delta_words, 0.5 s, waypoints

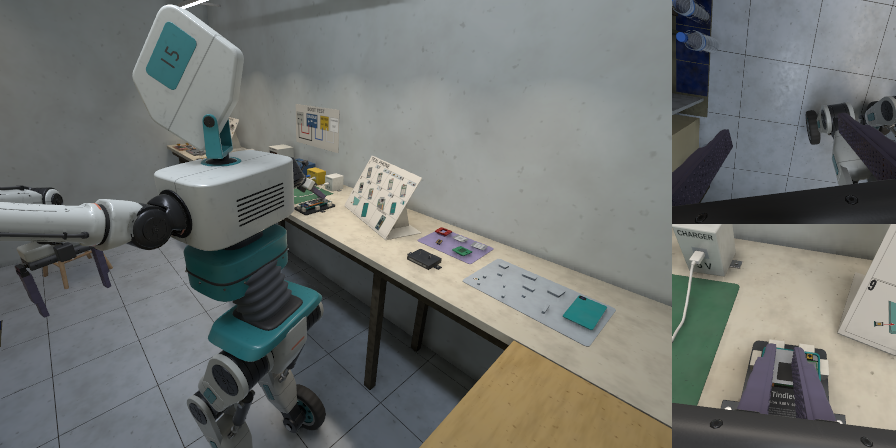R -63 592 1627, 58 65 50, 66 0 -75, 20. L -650 532 672, 0 100 0, 52 0 85, 128. Base. Camera 1446, 1 42 91, 100 -2 0

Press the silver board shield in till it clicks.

R down 2 tipaway 0 close 6 B500500500
